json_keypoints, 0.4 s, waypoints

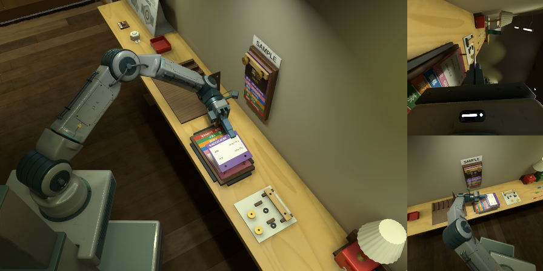R 288 -547 91, -88 -43 -22, -21 -9 97, 1. Base. Camera -407 -466 984, 61 2 -79, 1 -100 -1
{"arm": {"points": [392.9, -495.6, 118.4, 289.9, -545.7, 81.0, 285.5, -547.6, 101.8]}, "base": [0.0, 0.0, 0.000]}

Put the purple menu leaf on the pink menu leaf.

{"arm": {"points": [396.4, -502.4, 97.2, 291.4, -548.9, 61.1, 287.5, -551.1, 80.6]}, "base": [0.0, 0.0, -0.001]}
